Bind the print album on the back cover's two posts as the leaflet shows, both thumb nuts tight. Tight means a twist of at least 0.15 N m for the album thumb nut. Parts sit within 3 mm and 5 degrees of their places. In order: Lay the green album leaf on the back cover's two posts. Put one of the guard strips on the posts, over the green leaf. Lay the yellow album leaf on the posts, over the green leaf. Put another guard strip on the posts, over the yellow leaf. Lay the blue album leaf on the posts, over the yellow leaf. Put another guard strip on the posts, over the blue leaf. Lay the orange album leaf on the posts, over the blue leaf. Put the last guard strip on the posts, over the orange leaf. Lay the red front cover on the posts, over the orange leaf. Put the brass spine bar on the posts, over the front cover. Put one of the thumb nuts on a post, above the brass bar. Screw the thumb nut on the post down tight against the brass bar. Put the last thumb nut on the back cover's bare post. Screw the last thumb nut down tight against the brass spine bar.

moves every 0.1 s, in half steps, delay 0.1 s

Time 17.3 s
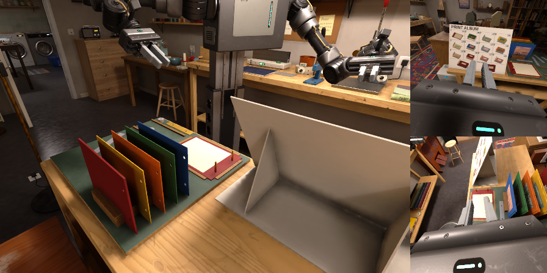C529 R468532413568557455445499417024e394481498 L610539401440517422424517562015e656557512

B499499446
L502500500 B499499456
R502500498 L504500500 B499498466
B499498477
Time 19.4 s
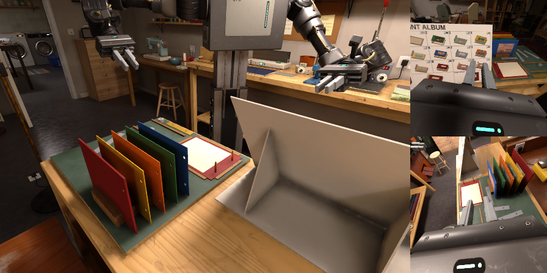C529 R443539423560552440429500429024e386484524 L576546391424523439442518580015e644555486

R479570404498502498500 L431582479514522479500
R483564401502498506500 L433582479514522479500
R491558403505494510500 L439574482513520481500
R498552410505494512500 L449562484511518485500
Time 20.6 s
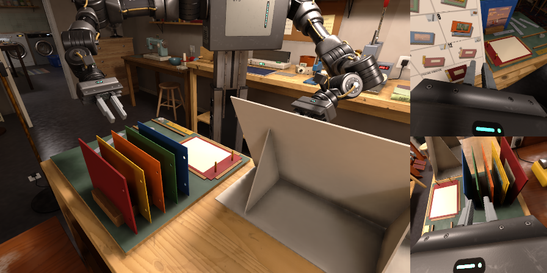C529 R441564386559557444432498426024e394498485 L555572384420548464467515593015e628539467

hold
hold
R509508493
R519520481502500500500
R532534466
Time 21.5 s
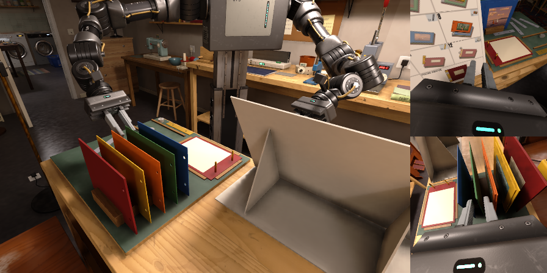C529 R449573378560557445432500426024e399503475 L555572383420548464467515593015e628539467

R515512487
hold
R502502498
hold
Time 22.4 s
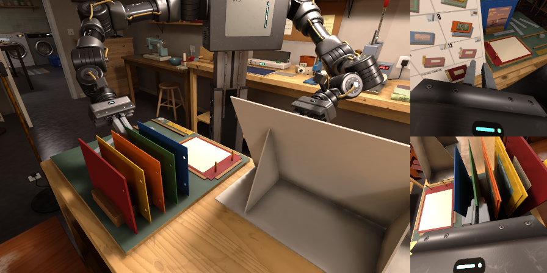C529 R452575375560557444432499427004e402505471 L555572384420548464467515593015e628539467

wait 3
R500492500
R500480500
R500458500
R500438502502500498500
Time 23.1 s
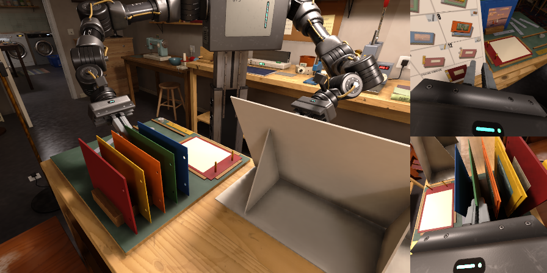C529 R452574375560558444432499426004e401504471 L554572383420548464467515593015e628539467

R502414502504500496500
R504398502507500492500
R504384502507500490500
R502380502509500491500
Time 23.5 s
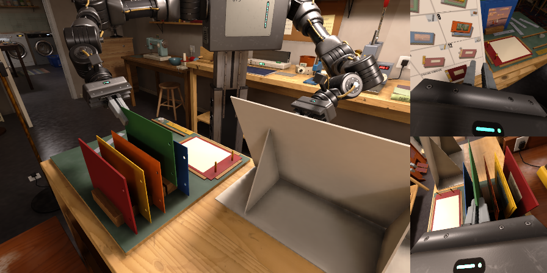C529 R452559376561558446432503427004e399498474 L555572384420548464467515593015e628539467

R506392506513500489500
R509412511517500485500
R515444513519500481500
R519472517524500480500
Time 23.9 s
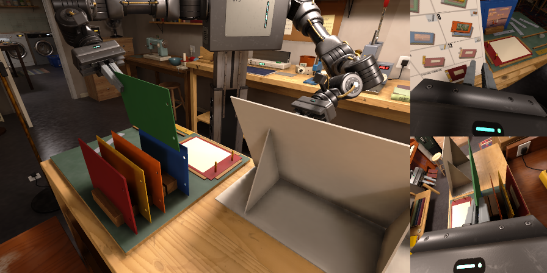C529 R453538377565557451432515428004e398492475 L555572384420548464467515593015e628539467

R521500522528500476500
R522514524530502472500
R524522526532502472500
R524522528532502472500
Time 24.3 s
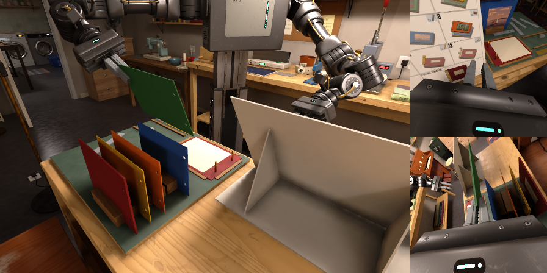C529 R457536381574554460436538433004e399493473 L555572383420548464467515593015e628539467

R524522528532500472500
R524524528532500472500
R524522526532500472500
R522522526532502472500
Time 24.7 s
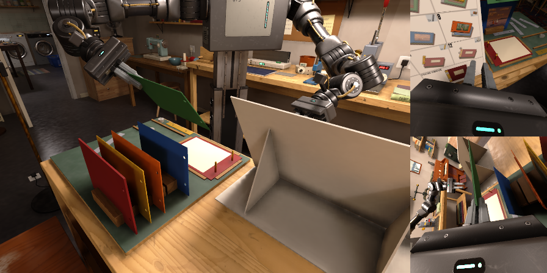C529 R462540386584547471446563445004e400496472 L555572384420548464467515593015e628539467

R522522526532502472500
R524524526532502472500
R526534528534502474500
R526546528534502474500
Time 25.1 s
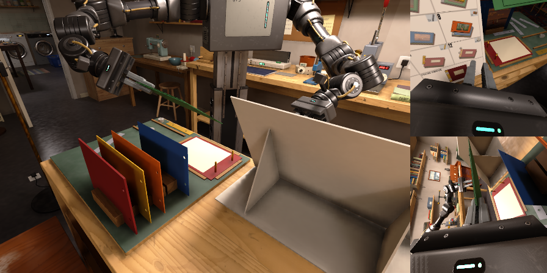C529 R466545391591536480459583462004e400501472 L555572384420548464467515593015e628539467

R528564530534502476500
R528578530534504476500
R530590530536504478500
R530594530535504480500
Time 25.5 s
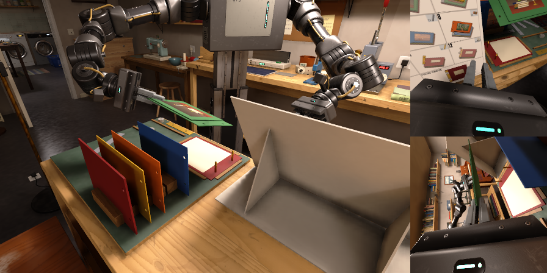C529 R472557397596524485474595484004e402511472 L555572383420548464467515593015e628539467

R528592528531504482500
R524586524525504486500
R517570517519502489500
R511554511511502493500
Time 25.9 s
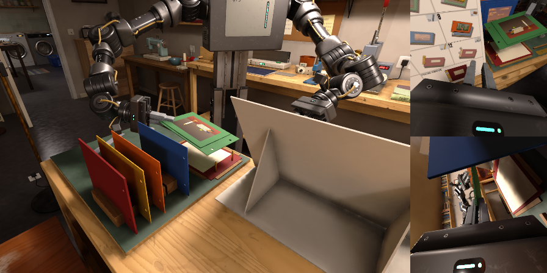C529 R477575402598515487486599506004e407525472 L555572383420548464467515593015e628539467

R504534504
R502522502502500500500
hold
R502502500500500500500
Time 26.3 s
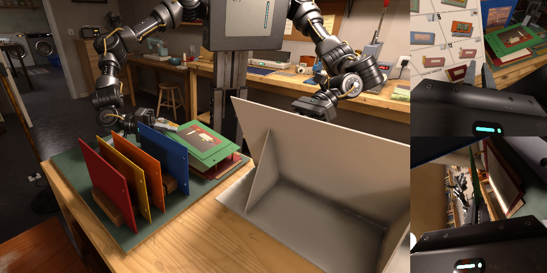C529 R478583403598513487489599511004e410530472 L555572383420548464467515593015e628539467

hold
hold
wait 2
R502498502
R504498504
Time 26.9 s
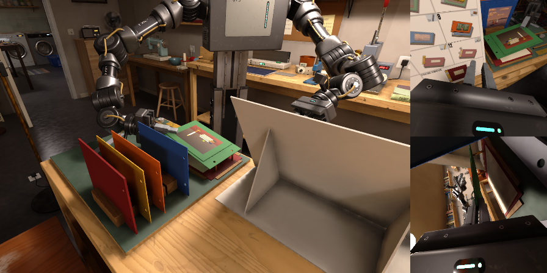C529 R479584403598513487488599511004e410531471 L555572383420548464467515593015e628539467

R504498506498500498500
R502500504500500498500
R502506502
R502510500504500502500
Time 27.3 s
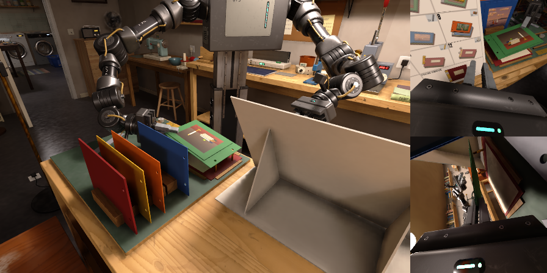C529 R479584404598512487489599511004e410531472 L555572384420548464467515593015e628539467

R502512498504500506500
R502508498507500509500
R504502496511500511500
R506496494513500513500
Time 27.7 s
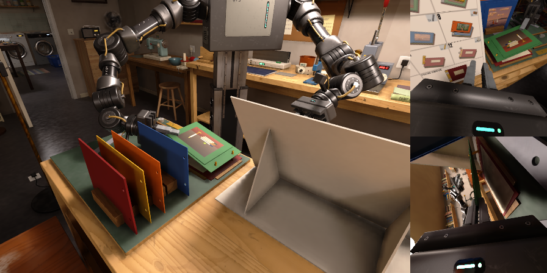C529 R479586404598516488486598514004e411530471 L555572383420548464467515593015e628539467

R506494494513500515500
R504496496509500511500
hold
hold
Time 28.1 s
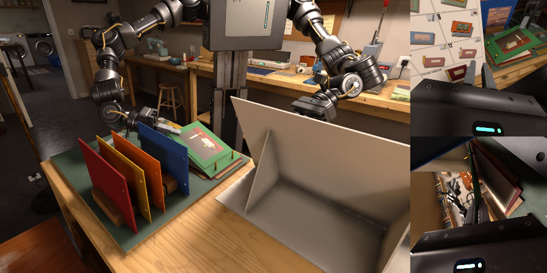C529 R480585403596526489477595522004e410526469 L555572383420548464467515593015e628539467

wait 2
R500500502498500502500
R500504504498502504510e494488502
R500508504495502508508e494488504
R498512506493504512519e489486507
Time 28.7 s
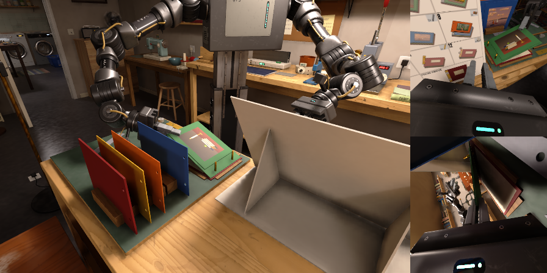C529 R481585403596527489476595521004e409525469 L555572383420548464467515593015e628539467

R498514506491504515500e487488511
R497516508491506517521
R498516506491506519500
R497516508491506517510
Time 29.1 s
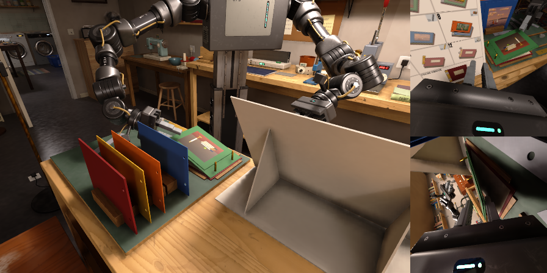C529 R480588404592535485468593517033e407523471 L555572384420548464467515593015e628539467

R495514510491504515500
R489512511493504514500
R483508513495504512500
R479506517495502508500
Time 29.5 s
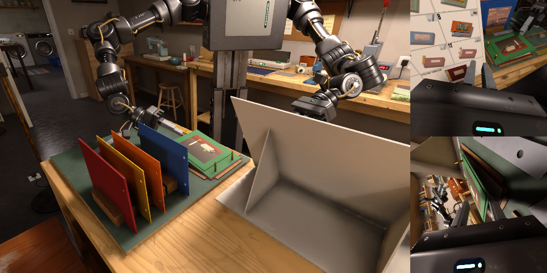C529 R479591406588543480459590513043e405520473 L555572384420548464467515593015e628539467

R472496522497502508500
R468486524501502508500
R462476521503502514500
R459474519503504520500
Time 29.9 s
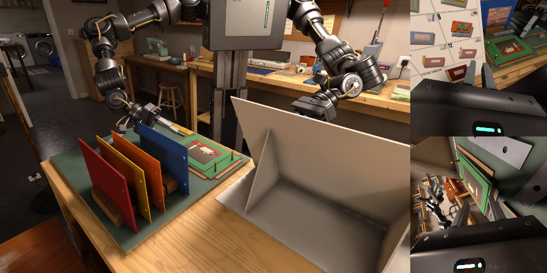C529 R474591410584549477453587513043e401516477 L555572383420548464467515593015e628539467

R455478509502510528500
R452486501502514532500
R451494490501516536500
R447500486501518538500
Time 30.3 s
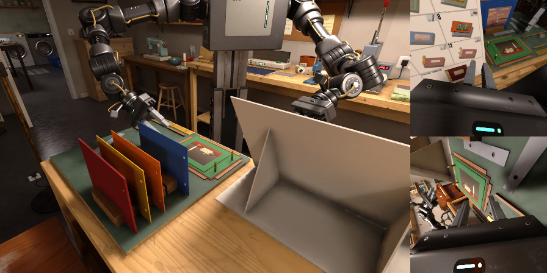C529 R465587412573563473440578517043e396508482 L555572384420548464467515593015e628539467

R447504482499520538500
R447504484499520538497
R449502484499520536500
R447502484501520536500
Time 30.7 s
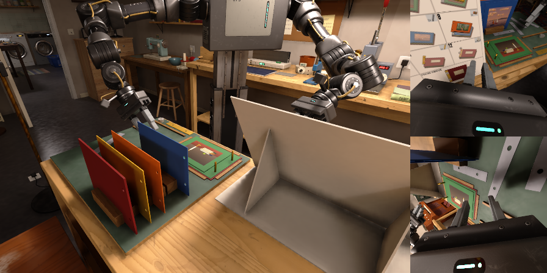C529 R454587409550579465424560526043e395504484 L555572383420548464467515593015e628539467

R447502484501520538500
R447502484499520538500 L500500500
R447500484499520538500
R445500484499520538500
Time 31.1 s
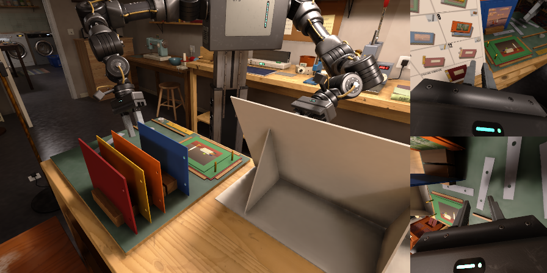C529 R444588406524588460416540537040e395503482 L555572384420548464467515593015e628539467

R447498486499520538500
R447500486499520538497
R451502488501518536500
R455508489502518532500
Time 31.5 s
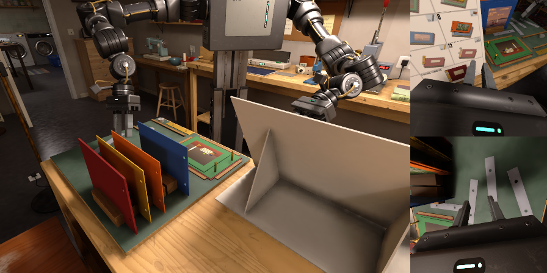C529 R433587403495591458415518549040e398505477 L554572384420548464467515593015e628539467

R463514491500514526500e525510466
R472520494501510520500
R484520497499506512500
R492520499
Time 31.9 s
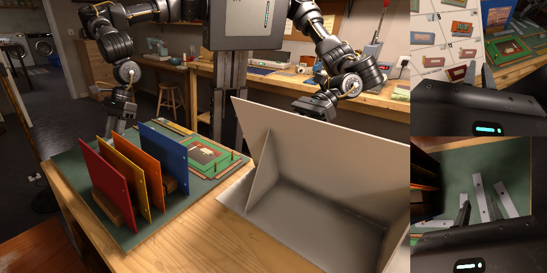C529 R426589401476589460417503556037e402507470 L555572383420548464467515593015e628539467

hold
hold
R502500500
hold
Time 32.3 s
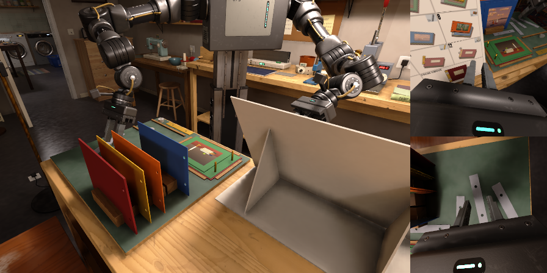C529 R424592401472588460419501558037e403508470 L554572384420548464467515593015e628539467

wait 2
R502510500
R502522498502498502500
R502534498
R500538498
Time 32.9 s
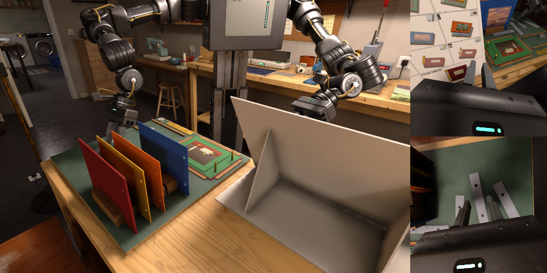C529 R425594401472588460418500558037e404509469 L554572384420548464467515593015e628539467

R500530498500498500500
R500518500
hold
hold
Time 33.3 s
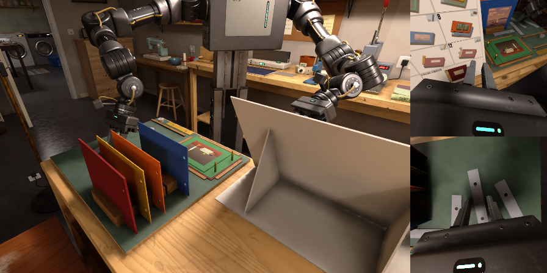C529 R424600400472588461418499557037e405512468 L554572383420548464467515593015e628539467

hold
R500502500502500500473
hold
hold
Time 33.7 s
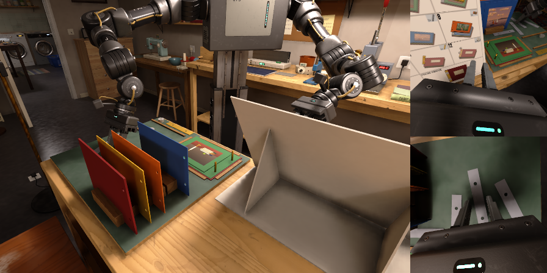C529 R425600400472588460418500557035e405512469 L555572384420548464467515593015e628539467

hold
hold
hold
R500496502
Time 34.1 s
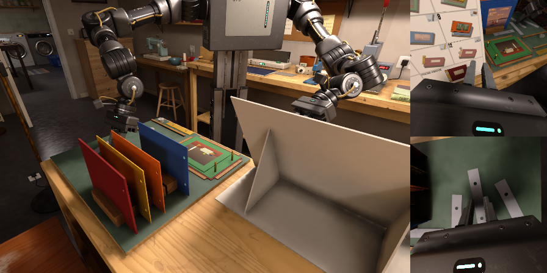C529 R425600400472588461418499557023e405512468 L555572384420548464467515593015e628539467

R502486502
R514474503
R530468506498502500500
R555466510
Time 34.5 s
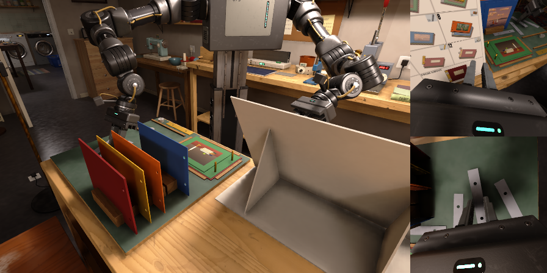C529 R426597401472588461418499557023e405511468 L554572383420548464467515593015e628539467

R577470514498504500500
R597480519500504498500e550502441
R611486520500506498500e566492422
R617488520500506498500e581480412
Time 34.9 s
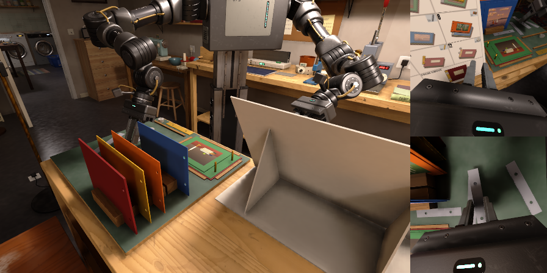C529 R442592404472588460419501559023e410511462 L554572384420548464467515593015e628539467

R621488519500506498500e601464403
R618490510500506498500e615452404
R615488496498506500500e625446409
R610490478498506500500e632444421
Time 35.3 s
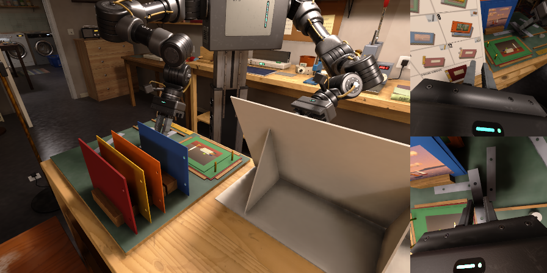C529 R465590406472588461421503562023e428505444 L554572384420548464467515593015e628539467

R609490464500506498500e633440435
R608490452500506498500e632442447
R608490446498504498500e633450461
R608488444498504498500e624468473
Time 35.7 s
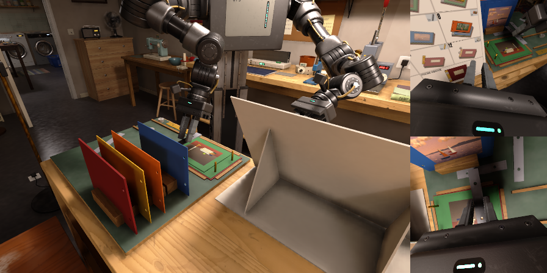C529 R486588399471587461424504565023e454494430 L554572383420548464467515593015e628539467

R606490443498504498500e611490484
R598494447498504498500
R587500454498504498500
R567506463498504498500
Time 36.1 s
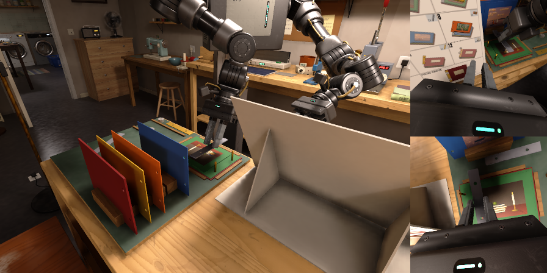C529 R507587388471587461426505567023e477491426 L555572384420548464467515593015e628539467

R548510473
R527512484
R513510491
hold
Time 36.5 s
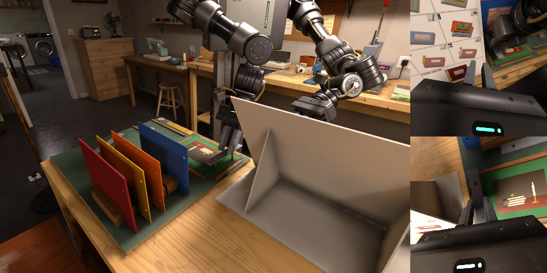C529 R516589383471587461427506568023e489494427 L555572384420548464467515593015e628539467

hold
hold
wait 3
R498500502
R498500502500498498500
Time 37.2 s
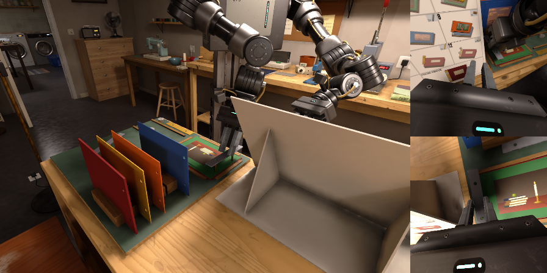C529 R516589382471587461427506568023e489495427 L555572384420548464467515593015e628539467

R498500502
R498502502
R500506502
R500510502
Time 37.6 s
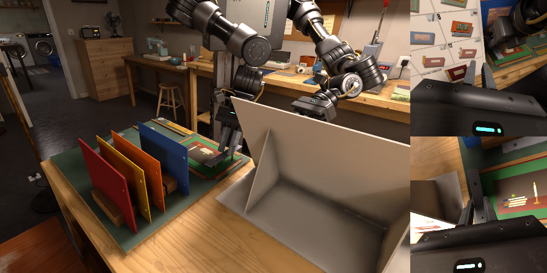C529 R515589383472588461426507567023e488495427 L554572384420548464467515593015e628539467

R502512500
R500512500
R500512500
R500510502
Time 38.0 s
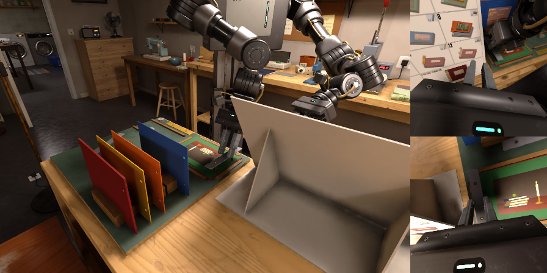C529 R515592383472588461426507567023e488496427 L555572383420548464467515593015e628539467

R502508502
hold
R500502502
R498502502
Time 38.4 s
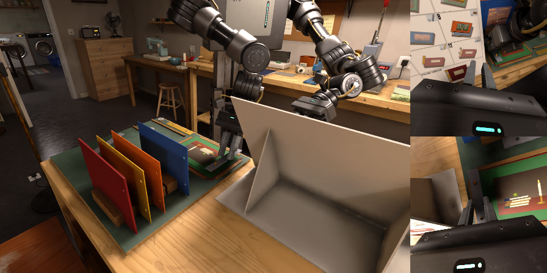C529 R515593383472588461426507567023e489497427 L555572384420548464467515593015e628539467

R496502500
hold
R498502498
R500502498
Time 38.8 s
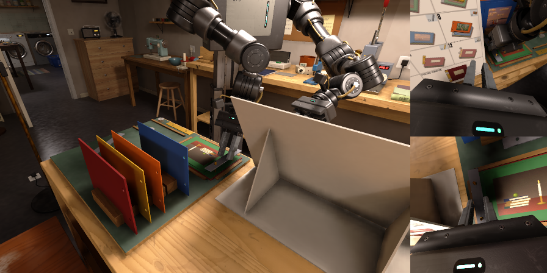C529 R515593383472588461426507567023e488498427 L555572384420548464467515593015e628539467

R502506500
R502510500
R500512500
R500510500
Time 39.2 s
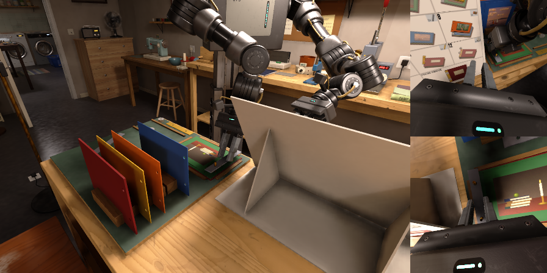C529 R515595383472588461426506567023e489499427 L555572384420548464467515593015e628539467

R500510502
R500508502
hold
hold
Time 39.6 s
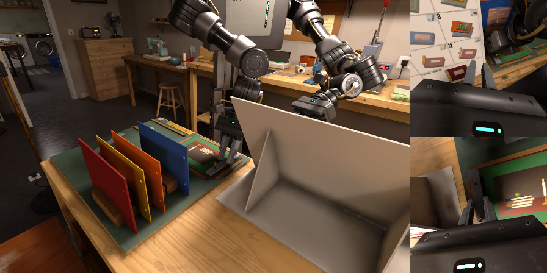C529 R515597383472588461426507567023e489500427 L555572384420548464467515593015e628539467

R500500500
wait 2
R500500500500500500510
R500500500500500500507
hold
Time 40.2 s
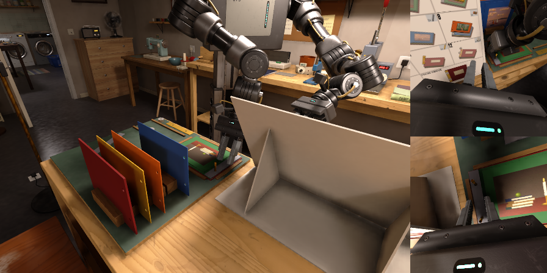C529 R515597383472588461426507567028e489500427 L555572384420548464467515593015e628539467

hold
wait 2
R500496502500500500504
R500488502
R498476500498498500500
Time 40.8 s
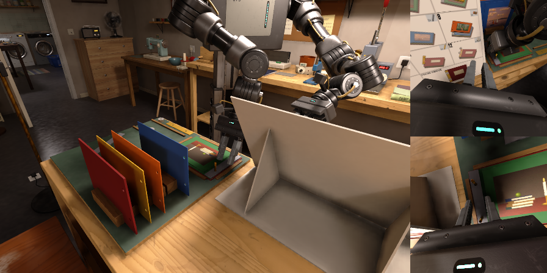C529 R515597383472588461426507567030e489500427 L555572384420548464467515593015e628539467

R490462501498494500500
R478450502496488502500
R460442503494480502500e436446495
R446440504490472501496e414442500
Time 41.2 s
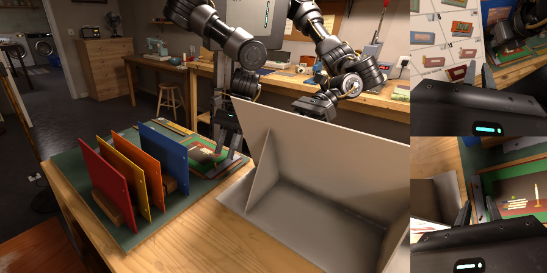C529 R513590383473587458424507564034e485495426 L555572383420548464467515593015e628539467

R431442505490466501500e395442507
R427444507488462501494
R423446507488462501500
R425444507488462501500
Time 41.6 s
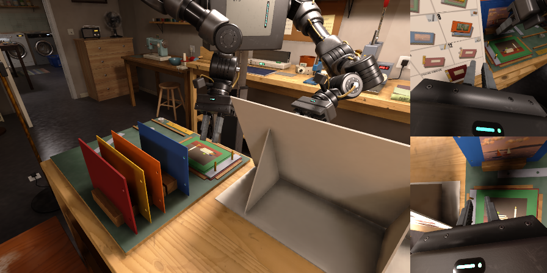C529 R501579384483583447412510546028e465484428 L555572384420548464467515593015e628539467

R425444507488462501500e352478556
R425444509486460501496e342490573
R423450507486460501500e337516591
R422458502486460501500e344532605
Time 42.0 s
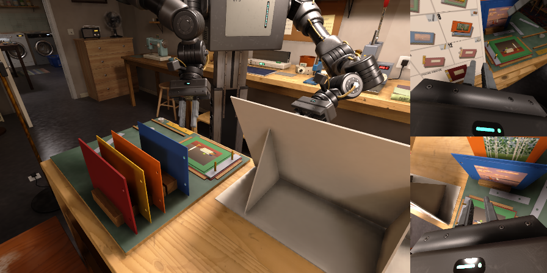C529 R487568385497578438403513520024e436479438 L555572383420548464467515593015e628539467

R418468496488460503500
R416476492486460503500
R415484486486460503500
R411492484486460501500
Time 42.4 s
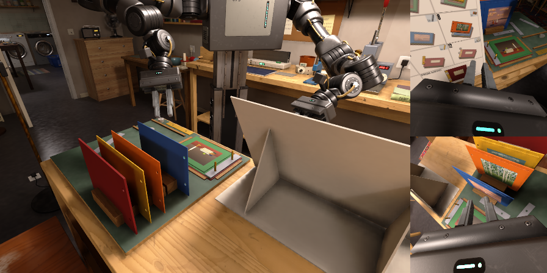C529 R471561385514573433401512492024e409484459 L554572384420548464467515593015e628539467

R411496482486458501500
R411498482486458501500
R411498482486460503500
R411496484486460503500
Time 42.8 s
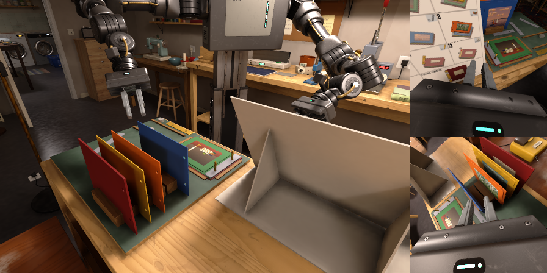C529 R453560382532566433407509464024e397490476 L554572384420548464467515593015e628539467

R413498486486460501500
R415498484486462501500
R425502483488464501500
R443508480490468501500
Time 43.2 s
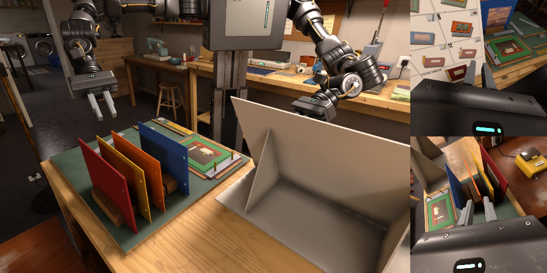C529 R435559379549561437420503440024e395492481 L555572384420548464467515593015e628539467

R468514478492476501500
R488516477496486502500
R501516482498494500500
R509512487
